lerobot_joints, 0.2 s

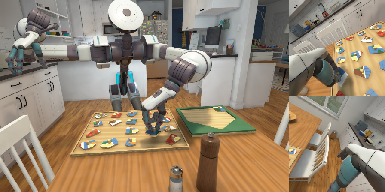R joints 119 100 -56 129 -105 93 -119, 519 -538 313, 0 0 -100, 82 -57 0, 119, tips 21 -14 152, 30 130 154, 6 130 155. L joints 118 23 -83 72 106 -64 -43, 850 -59 76, 0 1 -100, -6 100 1, 0, tips 22 -43 153, 24 -70 155, 9 -54 85. Torso joints 291. Base. Camera 1424 -269 407, -91 28 -31, 30 95 -4
{"right_j1.pos": 118.9, "right_j2.pos": 99.5, "right_j3.pos": -56.3, "right_j4.pos": 129.3, "right_j5.pos": -105.0, "right_j6.pos": 93.4, "right_j7.pos": -118.9, "right_grip.pos": 100, "right_thumb_x.pos": 21.3, "right_thumb_y.pos": -13.6, "right_thumb_z.pos": 151.9, "right_index_x.pos": 29.9, "right_index_y.pos": 129.6, "right_index_z.pos": 153.6, "right_middle_x.pos": 5.8, "right_middle_y.pos": 130.3, "right_middle_z.pos": 154.5, "left_j1.pos": 118.1, "left_j2.pos": 22.8, "left_j3.pos": -83.2, "left_j4.pos": 72.2, "left_j5.pos": 106.2, "left_j6.pos": -63.6, "left_j7.pos": -43.1, "left_grip.pos": 0, "left_thumb_x.pos": 21.5, "left_thumb_y.pos": -42.6, "left_thumb_z.pos": 152.6, "left_index_x.pos": 24.3, "left_index_y.pos": -70.5, "left_index_z.pos": 154.8, "left_middle_x.pos": 8.9, "left_middle_y.pos": -53.7, "left_middle_z.pos": 84.8, "t1.pos": 291.5, "forward.pos": 0.0, "left.pos": 0.0, "turn_left.pos": 0.0}

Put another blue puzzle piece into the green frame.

{"right_j1.pos": 119.1, "right_j2.pos": 99.3, "right_j3.pos": -55.9, "right_j4.pos": 129.4, "right_j5.pos": -104.9, "right_j6.pos": 93.8, "right_j7.pos": -118.8, "right_grip.pos": 100, "right_thumb_x.pos": 21.2, "right_thumb_y.pos": -13.5, "right_thumb_z.pos": 151.9, "right_index_x.pos": 30.0, "right_index_y.pos": 129.5, "right_index_z.pos": 153.6, "right_middle_x.pos": 5.7, "right_middle_y.pos": 130.2, "right_middle_z.pos": 154.5, "left_j1.pos": 118.9, "left_j2.pos": 30.2, "left_j3.pos": -83.9, "left_j4.pos": 80.6, "left_j5.pos": 105.1, "left_j6.pos": -61.1, "left_j7.pos": -36.8, "left_grip.pos": 0, "left_thumb_x.pos": 22.4, "left_thumb_y.pos": -50.5, "left_thumb_z.pos": 150.5, "left_index_x.pos": 25.4, "left_index_y.pos": -62.9, "left_index_z.pos": 151.8, "left_middle_x.pos": 8.9, "left_middle_y.pos": -53.7, "left_middle_z.pos": 80.8, "t1.pos": 289.4, "forward.pos": 0.2, "left.pos": 0.0, "turn_left.pos": 0.0}
